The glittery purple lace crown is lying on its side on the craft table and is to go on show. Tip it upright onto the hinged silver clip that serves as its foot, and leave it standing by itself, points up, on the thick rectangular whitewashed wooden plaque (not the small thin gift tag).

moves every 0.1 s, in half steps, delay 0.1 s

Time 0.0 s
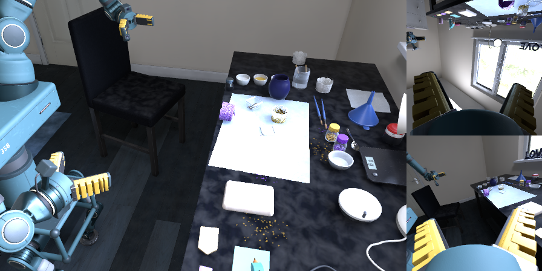C539 R437620380543507590590507457087e368551359 L439611563563507423577492563087e372537570

hold
L509506493
L525516485500498502500
L542528475503494506500
L555538466505490510500
L566546457508486515500
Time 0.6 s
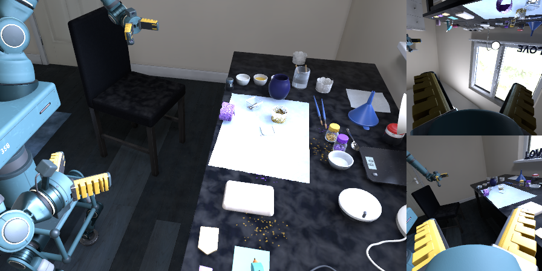C539 R437620380543507590590507457087e368551359 L446615559565510425576493565087e375539570

L572550454512480521500
L577552450513476525500
L577552450513474527500
L577552450513474527500
L577552452515474527500
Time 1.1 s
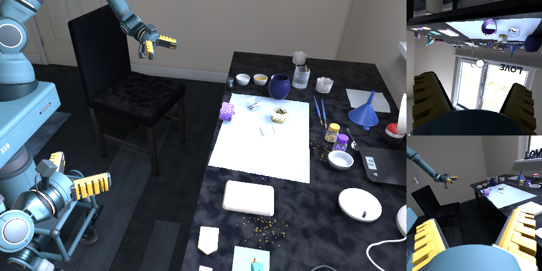C539 R437620380543507590590507457087e368551359 L466630546574531441562501578087e385542566

L579552449515474527500
L579552449515474527500
L579554451513474527500
L575552452513474525500
L575552452515476525500
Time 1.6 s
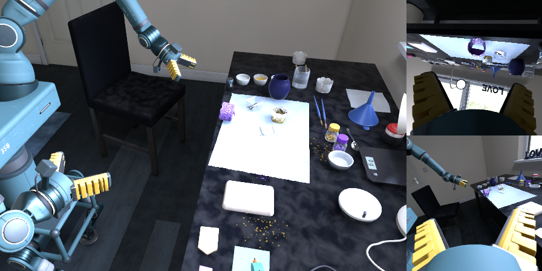C539 R437620380543507590590507457087e368551359 L488644533575556463542504591087e400548556

L578554454515476525500
L574552454512478523500
L566546459510482517500
L553536472505488510500
L540528484502494504500
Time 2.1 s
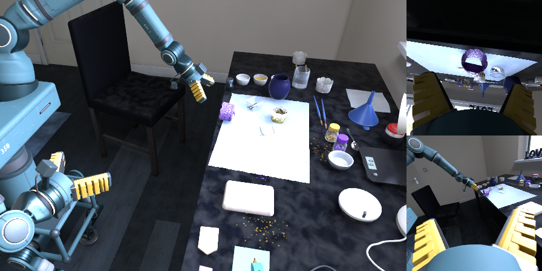C539 R437620380543507590590507457087e368551359 L507658520567572482525501597087e417559537

L525520491
hold
L502500500
hold
hold
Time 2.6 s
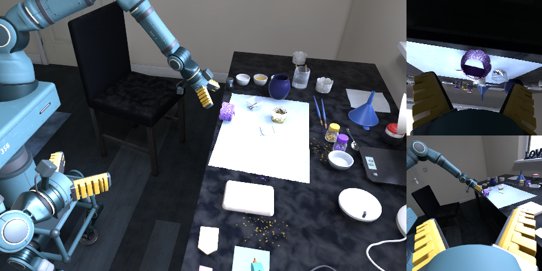C539 R437620380543507590590507457087e368551359 L512662519566573484523500597087e421565534

hold
L514516499
L530534495502502500500
L538546494502504500500
L539544492500504500500
L535538492
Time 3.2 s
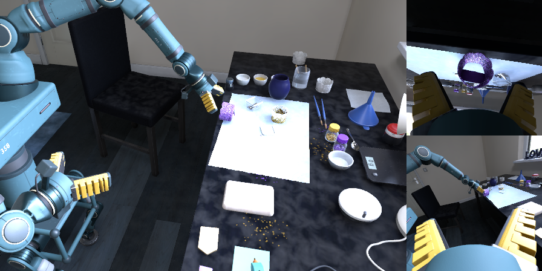C539 R437620380543507590590507457087e368551359 L517668518566573484524499597087e424573535

L529530493
L519522494
L512514497
L506506501
L502504500
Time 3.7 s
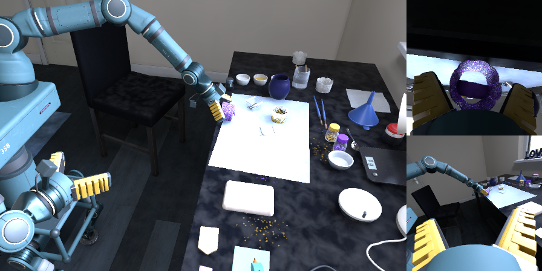C539 R437620380543507590590507457087e368551359 L524675516566573483525500597087e427587537

hold
hold
L500498500500500500470
hold
hold
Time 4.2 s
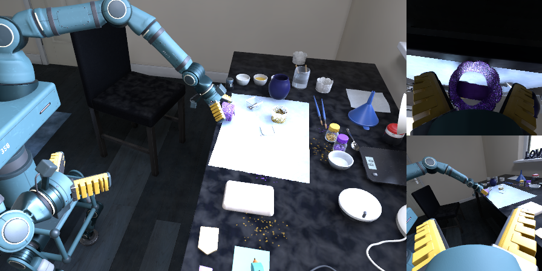C539 R437620380543507590590507457087e368551359 L524676516566573483525500597087e427588537

hold
hold
hold
L500498500
L500490500
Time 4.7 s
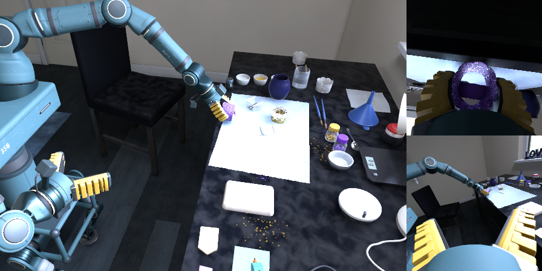C539 R437620380543507590590507457087e368551359 L524676516566573483525500597058e427588537

L500478498
L500464496494494503500
L499458494488490503500
L501458490484486504500
L501460486483484506500
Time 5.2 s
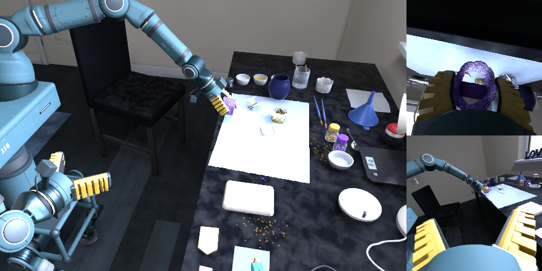C539 R437620380543507590590507457087e368551359 L524668515566573482520506598058e426582538

L502466482485486506500
L500476484490490503500
L501488490494496503500
hold
hold
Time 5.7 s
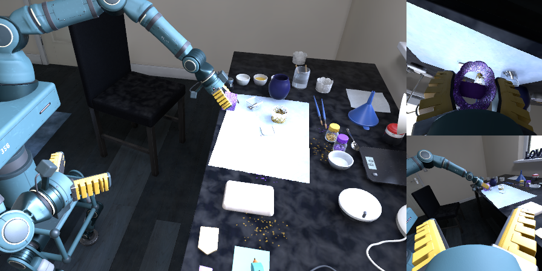C539 R437620380543507590590507457087e368551359 L525661512565574481510517598058e425577537

hold
L501492490494494501500
L500486480488486503500
L499484472483482506500
L501484470477478509500
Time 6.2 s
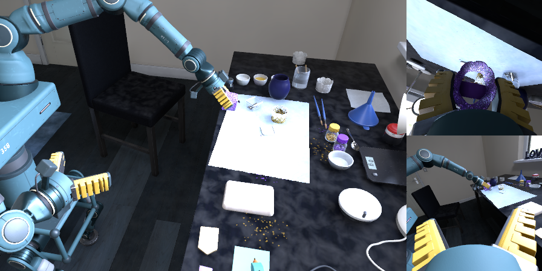C539 R437620380543507590590507457087e368551359 L525659509565574480503523597058e425576535

L501486470475476511500
L501488468473474511500e503498490
L502490466475474511500e501500490
L503492468475474511500e502500486
L501492468475476509500e502498486
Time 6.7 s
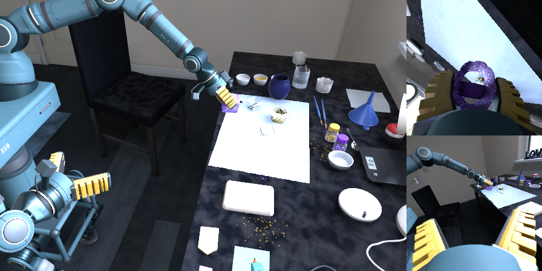C539 R437620380543507590590507457087e368551359 L525656500563575478478545587058e425575531

L500494466475474511500e501500488
L500496464475474511500e504502483
L500496466475476511500
L500498466475476513500
L500498466475476513500
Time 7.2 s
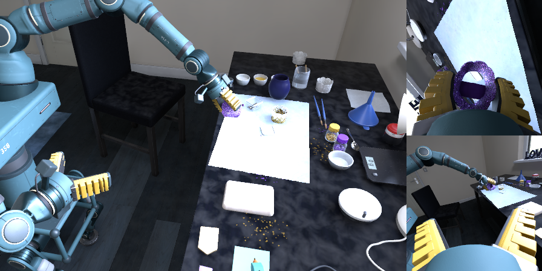C539 R437620380543507590590507457087e368551359 L525654491561575474454560565058e426575527

L500500466475474511500e505508487
L500500466475474511500e507510487
L502502466475474513500e504512485
L502502466477474512500e504512485
L500504464477474512500
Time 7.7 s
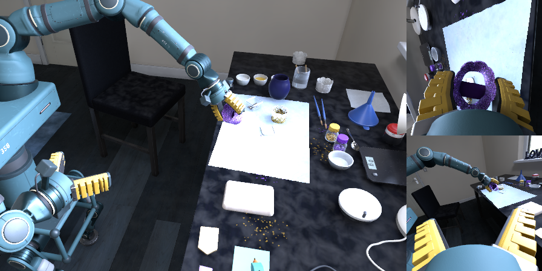C539 R437620380543507590590507457087e368551359 L526654481559575471434566536058e428577523

L500504466477476512500
L501508468477476514500
L501508468475474515500e505518487
L501510468477474512500e505520489
L501512468477474512500e506520483
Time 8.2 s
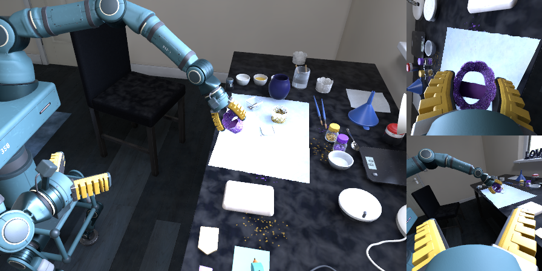C539 R437620380543507590590507457087e368551359 L526656472557576468420561504058e429580518

L503512468477474514500
L501516468477474514500
L501518472477474514500
L499522472477474514500e505530487
L500524478479474514500e505534493
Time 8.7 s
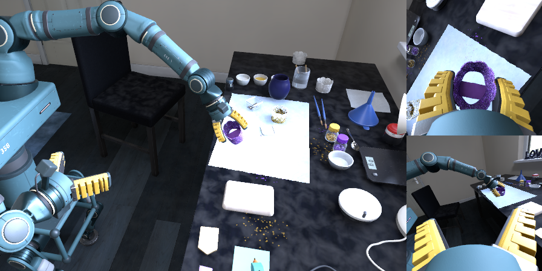C539 R437620380543507590590507457087e368551359 L526660463554577466416547471058e430586512

L500528482477474514500e505532489
L500530484477474514500
L501532488479476514500
L501536492483480512500
L500536498489486509500
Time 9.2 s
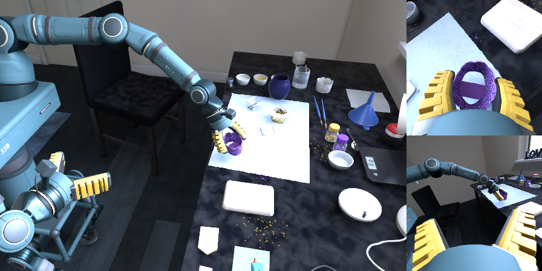C539 R437620380543507590590507457087e368551359 L526669458552577463422527444058e431595509

L500532500494494505500
L500524500
L500516500
L500508500
L500504500
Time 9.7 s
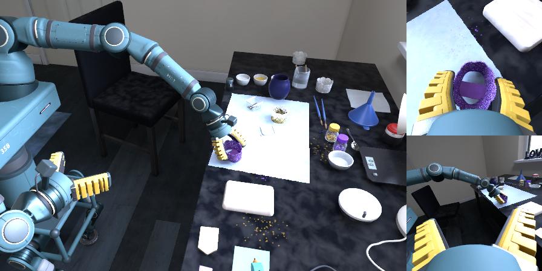C539 R437620380543507590590507457087e368551359 L526676458552577462423522440058e431602508

hold
hold
L500500500500500500528
hold
hold
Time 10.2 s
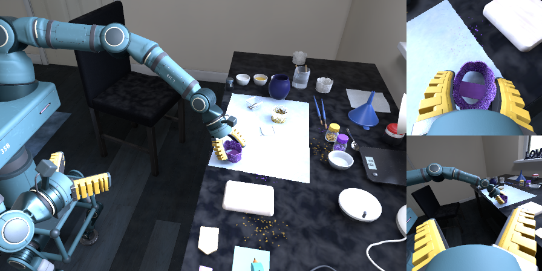C539 R437620380543507590590507457087e368551359 L526676458552577462423522440058e431602508

hold
hold
hold
R502502502 L498498500
R513508513 L490488505
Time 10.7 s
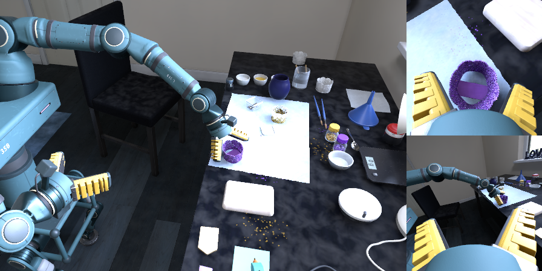C539 R437620380543507590590507457087e368551359 L526676458552577462423522440087e431602508

R525514528500502500500 L483472514
R538522540498508502500 L474454525
R548530551497512506500 L463440532
R554534559495518509500 L458434543
R561536564495526511500 L459430551
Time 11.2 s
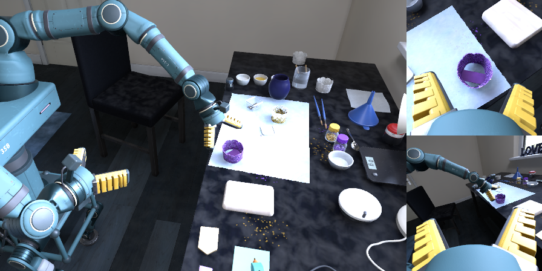C539 R447626390548510587587508451087e373554360 L519664464552577462424522440087e430586515

R563540568493528513500 L462432562
R563540566491530513500 L465438570500500502500
R563538568493530513500 L470446580
R563538568494530515500 L475452585
R563540568494530515500 L477460591
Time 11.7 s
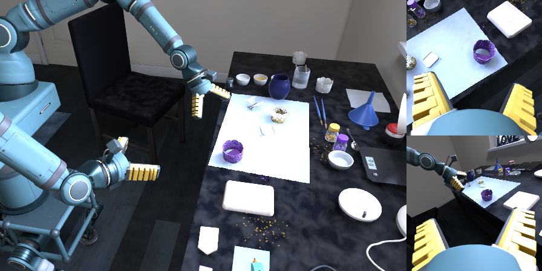C539 R464637409567520572570514430087e383557367 L509647483552577463424522439087e422565532

R564540570491530513500 L480466593
R564540570491530513500e554518557 L481472586
R563538568493530513500e558516572 L486478574
R563540566493530513500e557516582 L490484557
R565540565491532513500 L492490541
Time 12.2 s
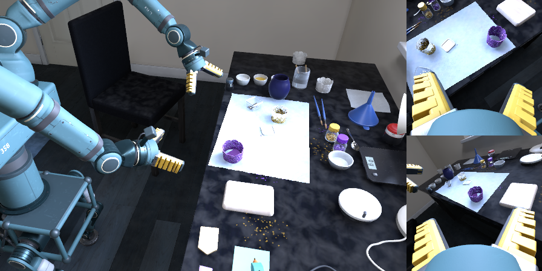C539 R481648428580533550547517413087e396562380 L504639505552577463424522439087e412560551

R565538565491532513500 L498496522
R561538564493530513500 L501498508
R550532551495522511500e533512617
R534524533495516509500e521498641
R527518525497514506500e510498672
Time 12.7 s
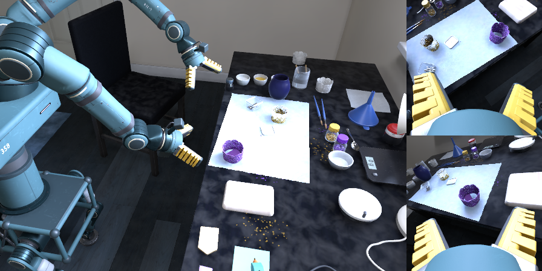C539 R496658443585545528524516404087e409567408 L504639510552577463424522439087e409560555

R527514525496514504500e497516681
R533512529496512502500e485540679
R542514534496512502500e482566653
R548518539496512502500e486578610
R544520534e494564555
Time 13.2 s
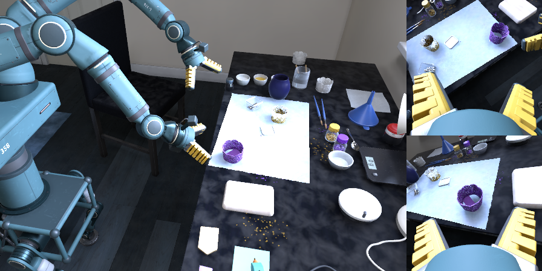C539 R506663452585550518513514402087e408575452 L503638510552577463424522439087e409560555

R531516523
R517508508
hold
R500500500
hold
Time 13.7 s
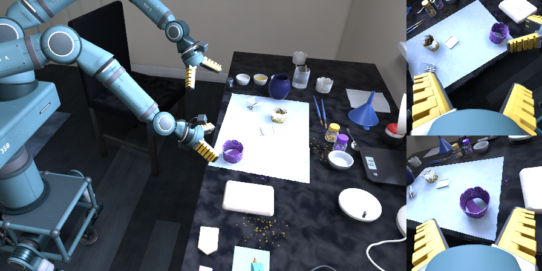C539 R511666456585550516511513401087e407585458 L503638510552577463424522439087e409560555

R504502500
R522510502500502500500
R539522504
R549528507
R551530509
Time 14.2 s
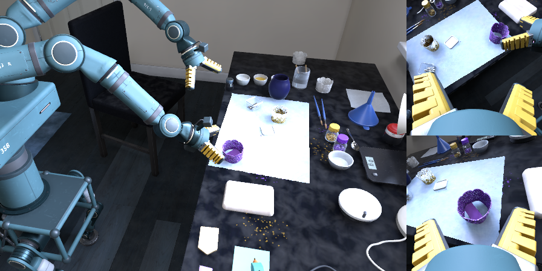C539 R517669457585550515510513401087e409590456 L504638510552577463424522439087e410560555

R545526507
R537522506
R524514503
R514508502
R508502501
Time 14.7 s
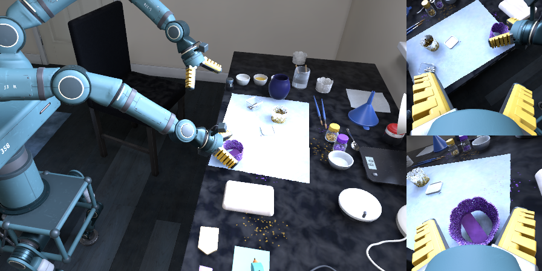C539 R527675458585550515509513401087e413607446 L504638510552577463424522439087e409560555

hold
hold
R500500500500500500470
hold
hold
hold
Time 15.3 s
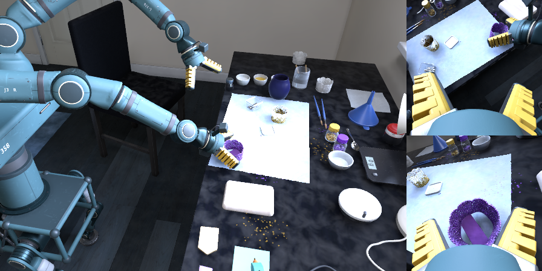C539 R528675459585550515510513401086e413609444 L504638510552577463424522439087e410560555

hold
hold
hold
R500490500
R500476498
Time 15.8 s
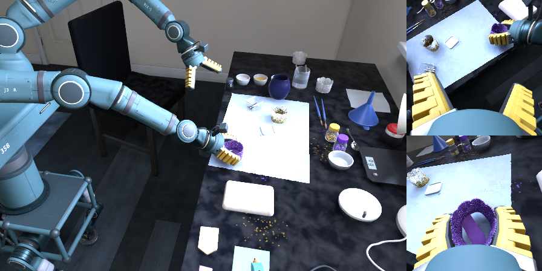C539 R528675459585550515510513401060e413609444 L504638510552577463424522439087e409560555

R502458496500502500500
R501444490500504500500
R500444484500504500500e501446508
R502456480500504500500e498460504
R500474484
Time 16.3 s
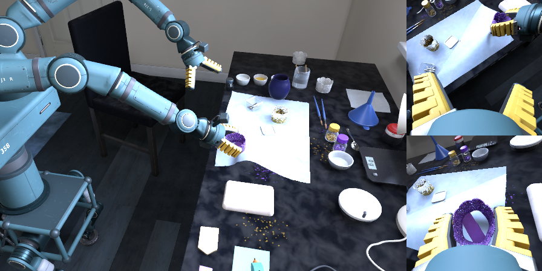C539 R528664456586550513507514401058e413597446 L504638510552577463424522439087e409560555

hold
hold
R502500500
hold
hold
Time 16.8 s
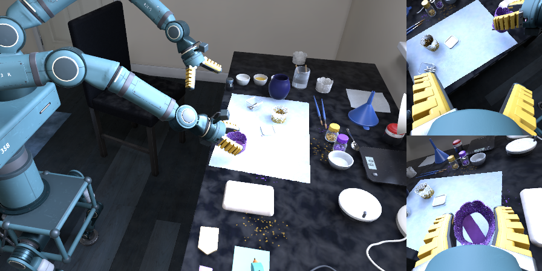C539 R528660454586550512506513401058e413594446 L504638510552577463424522439087e410560555

R501496486500502500500
R504490461500504500500
R507486431500508500500
R508486407500512500500
R509490398500512500500
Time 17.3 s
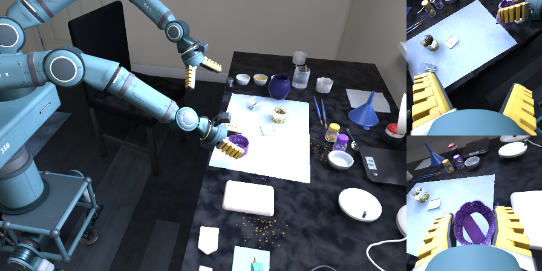C539 R529658446586550509503513401058e414592442 L504638510552577463424522439087e410560555

R511496394500512500500
R511508398500512502500
R508524409500512500500
R505538435500510500500
R503544472500506500500
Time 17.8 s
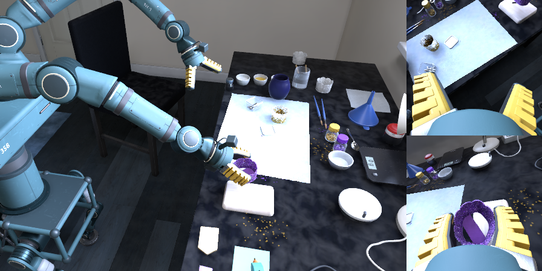C539 R532659418586550499491513401058e416595426 L503638510552577463424522439087e409560555

R503538490500504500500
R502528498
R500518500
R498514500
R500508500
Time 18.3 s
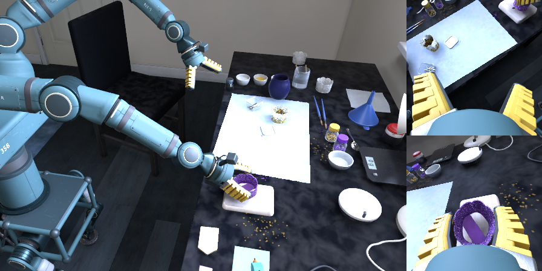C539 R532668414586551496488514402058e416605423 L504638509552577463424522439087e410560555

hold
hold
R500502500500500500528
hold
hold
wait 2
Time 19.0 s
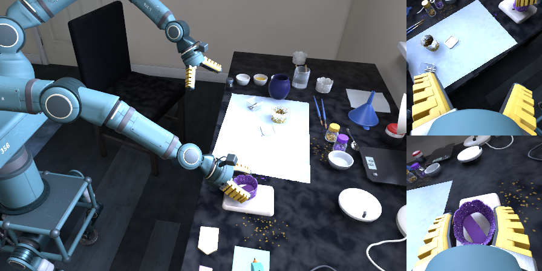C539 R532669414586550496488514402060e416605424 L503638510552577463424522439087e410560555

hold
hold
R492496501
R478488502
R464472504
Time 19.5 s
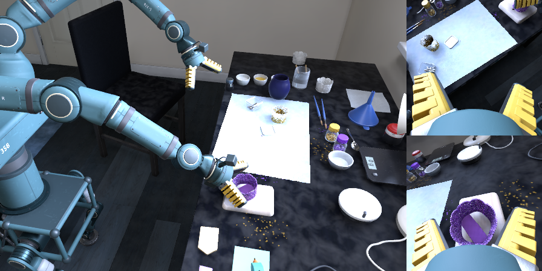C539 R532670414586551496488514402087e416604425 L504638509552577463424522439087e409560555

R450460501
R440450500
R436442503
R440440504
R448444504
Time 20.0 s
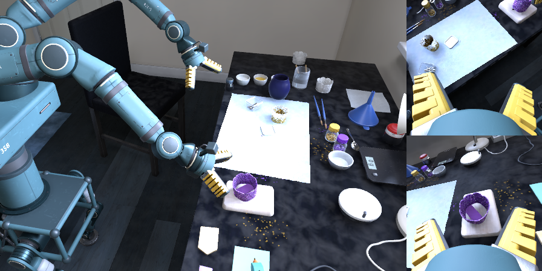C539 R518658414587550497488514402087e413582439 L504638510552577463423522439087e410560555

R462454502
R474466503
R484478504
hold
hold
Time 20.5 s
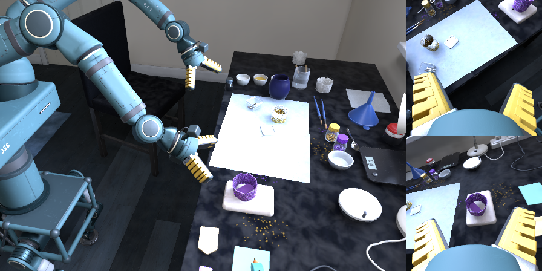C539 R508646415586550496488514402087e407567444 L503638510552577463424522439087e410560555

hold
R500500500
hold
hold
hold
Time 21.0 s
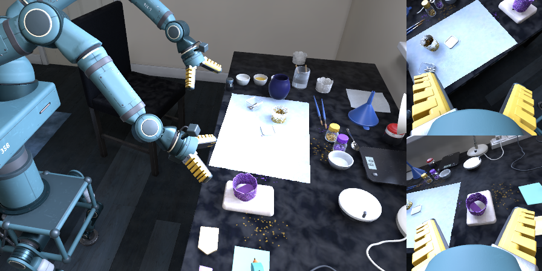C539 R507646415586550496488514402087e407567444 L503638510552577463424522439087e410560555

hold
hold
hold
hold
hold
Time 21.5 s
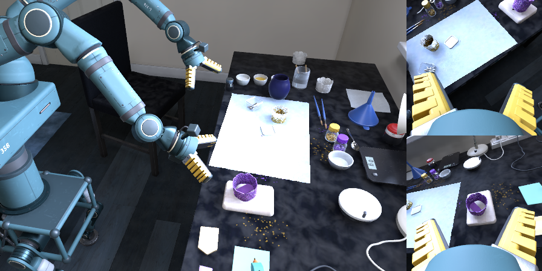C539 R508646415586550496488514402087e407567444 L504638510552577463424522439087e410560555

done
